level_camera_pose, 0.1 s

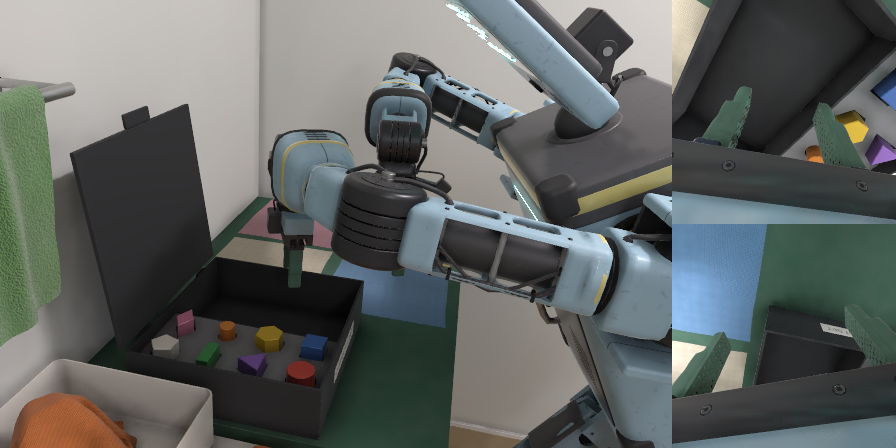R 121 468 953, 0 100 0, 24 0 -97, 109. L -48 488 908, -2 100 0, 19 1 -98, 60. Base. Camera 629, 2 40 92, 100 -6 0
R530617488500600500524500403109 L488622477498600500519501402060 B500500500

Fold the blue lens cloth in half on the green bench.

R531620488500600500525500403073 L490622478500600499525500403060
